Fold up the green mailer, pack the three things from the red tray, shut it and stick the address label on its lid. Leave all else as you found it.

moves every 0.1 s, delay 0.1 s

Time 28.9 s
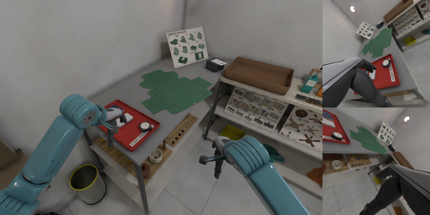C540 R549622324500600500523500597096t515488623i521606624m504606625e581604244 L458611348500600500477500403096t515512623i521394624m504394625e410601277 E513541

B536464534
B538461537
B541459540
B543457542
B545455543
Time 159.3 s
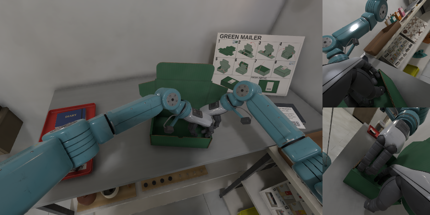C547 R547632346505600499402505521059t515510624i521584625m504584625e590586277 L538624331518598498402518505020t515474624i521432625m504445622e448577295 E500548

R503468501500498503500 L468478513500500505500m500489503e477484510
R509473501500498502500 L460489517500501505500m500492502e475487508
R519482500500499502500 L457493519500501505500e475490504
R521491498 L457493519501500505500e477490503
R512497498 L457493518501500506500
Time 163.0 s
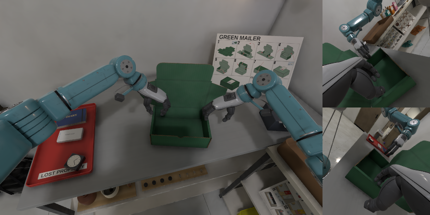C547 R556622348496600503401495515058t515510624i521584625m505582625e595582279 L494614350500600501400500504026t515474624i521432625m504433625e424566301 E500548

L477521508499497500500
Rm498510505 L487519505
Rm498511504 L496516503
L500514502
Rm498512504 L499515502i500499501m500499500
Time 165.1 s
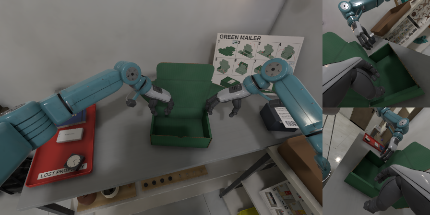C547 R559612346500600498404500528065t515508624i521586625m504590627e598579278 L502617351499600500403499478028t515474624i521431626m504431626e424567300 E500548

R516498498494530502500 L529540505501491500500
R516499502494529504500 L519548509501495500500
R515501507495529506500 L511549511
R514502510495529508500 L505536509
R512501512495529509500 L502520506
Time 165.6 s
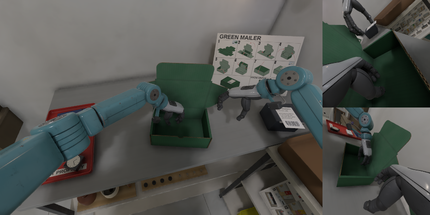C547 R567611347489599490433500574063t515508624i521586625m504587626e604582269 L514638354499600499406498466027t515474624i521432626m504433625e442574298 E500548

R511502513496528510500 L500512504
R510503514496527511500 L499510504e510496501
R510503514496527513500 L497510503e506497501
R510504515496527514500 Le503500500
R510504515497526515500 Lm500499500
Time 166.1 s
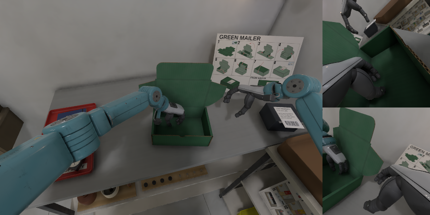C547 R572612355463593494480498598063t515508624i521586625m504586626e604586266 L515641357500600500406500466026t516475624i521435625m504433625e449573298 E500548

R507503513497523515500 Lt498499500i500496500m500498500
R492503508498514509500 Li500496501
R475502505500505503500 Li500496501
R468502503500501500500 Lt498498500i500499501m500500501
R469501500 Lt499493499i500502500m500502500
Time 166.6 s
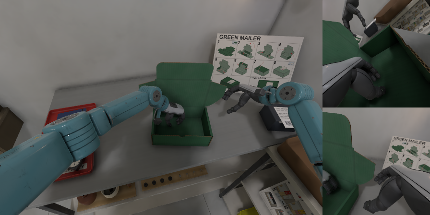C547 R567612359447585504508500600063t515508624i521586625m504586626e600591264 L515641357499600500406499466026t517475624i521434625m504432625e449573298 E500548

R481500489 Lt499489498i499505499m500504499
R492502478 Lt499490498m500503499
R498502476 Lt499493499i499503500m500501500
R496503478 Lt498496499i500499500m500499500
R493504481499503500500m500499499 Lt498498500i500498501
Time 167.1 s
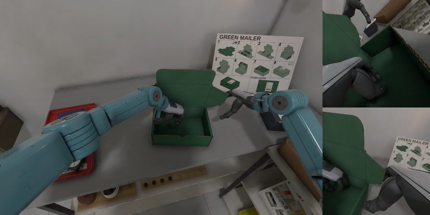C547 R559613351447585505508500600065t515508624i521590625m504587626e599594258 L515641357499600500406499466020t517472624i521438624m504435624e449573298 E500548

R489504483499507500500i500494500 Lt498498500i500497501m500498501
R485503486500509500500i500493500 Lt498499500i500496501
R483503488500509500500i500492500 Lt498500500
R481503491500509501500i501492500
R480502494499509501500i501492500
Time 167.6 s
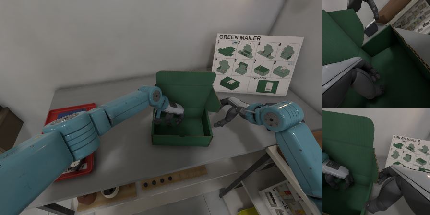C547 R553614343449585512522500597064t515508624i521588625m504586625e596599250 L515641357499600500406499466021t518472624i521438624m504435625e449573298 E500548

R478501498499509500500i501493500 Lt498500500
R478500502500508500500 Lt498501500
R478498507500508500500 Li500496501
R479497511500508500500i500498501
R482496516500505500500i500499501
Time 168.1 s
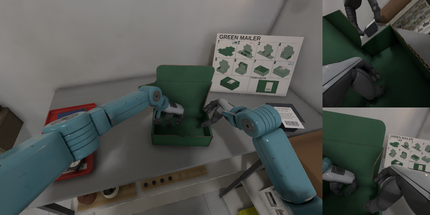C547 R542613344451585521538500592061t515508624i521582625m504586625e585605250 L515641357499600500406499466021t517473624i521438624m504435625e449573298 E500548

R485497519i500501500
R489498521i501502500
R492499522500500500500i501503500
R495501522i501504500
R497503521i501505500
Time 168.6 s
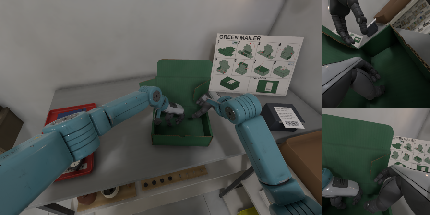C547 R536612354451585522541500591061t515508624i521581626m504586625e577604260 L515641357499600500406499466021t517472623i521438624m504435625e449573298 E500548

R499504518i500506500
R500505515i500505500
R500505510i500504500m500501501
Rm500502501
Ri500505500
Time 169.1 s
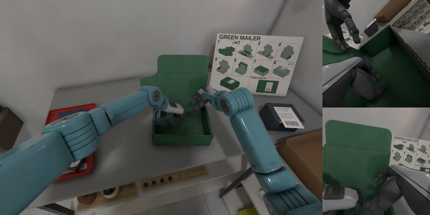C547 R535613361452585522541500591062t515508624i522584626m504585625e574602265 L515641357499600501406500466021t518472623i520437624m504434625e449573298 E500548

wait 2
R501502499i499506499
R503499486e509503491
R505496472m501502500
R510498466i500504500m500500499
R516502468499499500500
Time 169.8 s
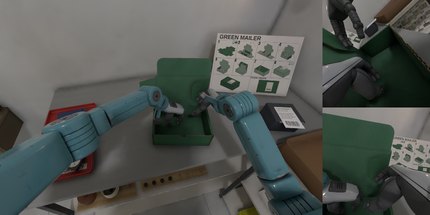C547 R536612354452585522541500591065t515508624i520588625m504587626e577603261 L515641357500600501406500466021t518472623i520437624m504434625e449573298 E500548

R523505477499494500500i501500500m500499500
R528505487499489500500
R530503496499486500500i500497500
R527501503500487500500i500497500
R517500504500492500500
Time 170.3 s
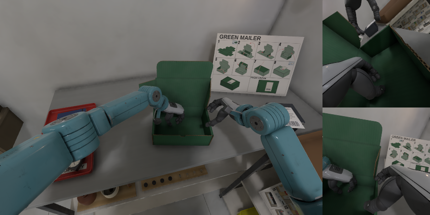C547 R548613343449585515529500596065t515508624i521589625m504586625e591602250 L515641357500600501406500466021t518472623i520437624m504434625e449573298 E500548

R506500502i500498500
hold
hold
hold
hold
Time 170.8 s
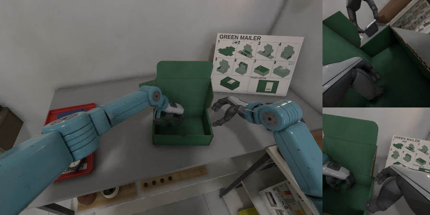C547 R552613344448585512522500598063t515508624i521586625m504586625e595599251 L515641357500600501406500466021t518472623i520437624m504434625e449573298 E500548

hold
R500501502
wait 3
R499501500 L496509498 B501499500
R497501499 L494509497 B501497500
R495501498 L491509496 B502494500
R492501497 L489509495 B504492500
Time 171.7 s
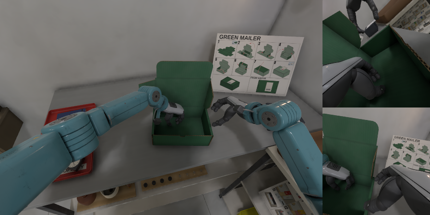C547 R552613344448585512522500598063t515508624i521586625m504586625e595600251 L514641357500600501406500466021t518472623i520437624m504434625e448573298 E500548

R490501497 L487509494 B505490500
R488501497 L485509493499501501500 B505488500
R488501496 L484509493 B505487500
R489501495 L485509493 B505488500
R489501496 L486509493 B505489500
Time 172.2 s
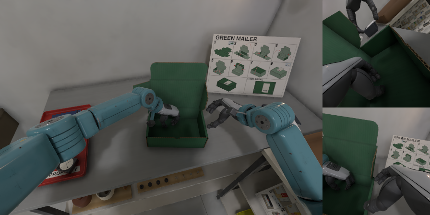C547 R546613342448585512522500598063t515508624i521586625m504586625e592601250 L508641355499600501406500466021t518472623i520437624m504435625e439575298 E500548

R489500496 L487509494 B504490500
R492500497 L489509495 B503492500
R495500498 L492509496 B502494500
R497501500 L495509497
R499501501
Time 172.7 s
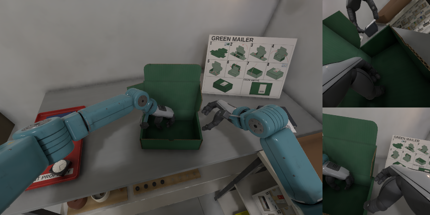C547 R541613339448585512522500598063t515508624i521586625m504586625e590603250 L503641353499600501406499466021t518472623i520437624m504435625e432576297 E500548

hold
hold
hold
R516497502501495497500t500504500i500495500m500496500 L500484501500500500500t497502501i501495501m500497501
R529494503502489494500t500509500i500489500m500490500 L500467501t497512503i501485503m500487502
